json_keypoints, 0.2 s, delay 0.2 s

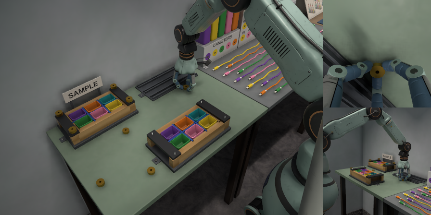R 551 -111 794, 0 0 -100, -38 93 0, 19, tips 0 -17 146, 15 9 146, -15 9 145. Base. Camera -93 534 1496, 59 -46 -67, -65 -76 -5
{"arm": {"points": [551.4, -110.9, 914.1, 558.7, -129.0, 794.1, 544.0, -93.2, 794.0], "thumb": [0.0, -17.0, 145.8], "index": [15.2, 9.1, 146.0], "middle": [-15.2, 8.7, 145.5]}, "base": [0.0, 0.0, 0.000]}

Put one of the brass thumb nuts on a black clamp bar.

{"arm": {"points": [551.3, -111.0, 917.2, 559.1, -130.0, 797.3, 543.7, -92.3, 797.2], "thumb": [0.0, 11.8, 126.8], "index": [-19.0, -10.9, 116.8], "middle": [18.8, -10.5, 116.4]}}
